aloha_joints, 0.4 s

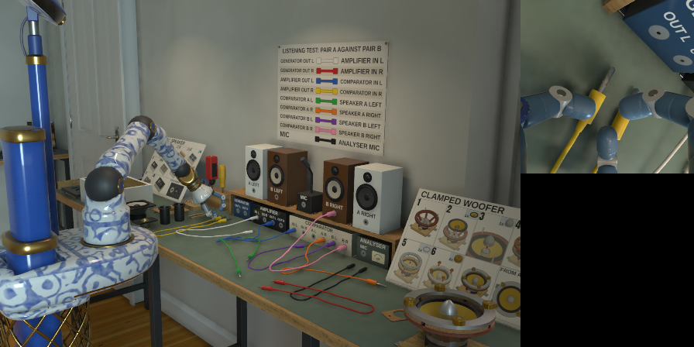R joints -42 61 -12 72 141 -35 -29, 667 274 29, 55 -23 -80, 3 -95 30, 23, tips 0 -19 132, 17 10 132, -17 10 132. Torso joints 527. Base. Camera -593 -1501 642, 63 75 -20, 77 -64 0
[-0.738, 1.067, -0.207, 1.252, 2.460, -0.614, -0.505, 0.16, 0.000, -0.019, 0.132, 0.017, 0.010, 0.132, -0.017, 0.010, 0.132, 0.527, 0.000, 0.000, 0.000]

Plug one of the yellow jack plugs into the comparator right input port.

[-0.740, 1.087, -0.215, 1.265, 2.436, -0.564, -0.486, 0.16, 0.000, -0.020, 0.133, 0.017, 0.010, 0.132, -0.017, 0.010, 0.132, 0.527, 0.000, 0.000, 0.000]
